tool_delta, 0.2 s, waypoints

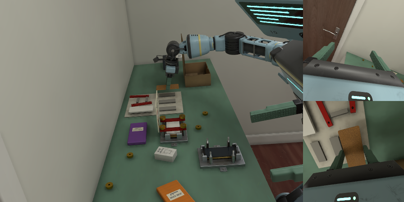R 25 610 1462, -21 98 1, 5 0 100, 57. L 157 276 384, -98 18 9, 4 -27 96, 110. Base. Camera 1506, -5 43 90, 99 11 0

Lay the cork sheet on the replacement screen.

R486451484500500500497 L500500500 B500500500
